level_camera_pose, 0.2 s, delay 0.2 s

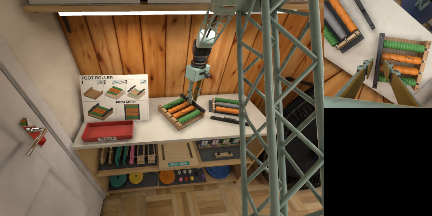R 212 574 782, 0 100 0, -83 0 -56, 40. Base. Head -5 40. Camera 665, 0 64 77, 100 0 0
R553643446500600500417500444040 B500500500 E500500

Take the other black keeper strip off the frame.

R553644445500600500417500444000 E499500
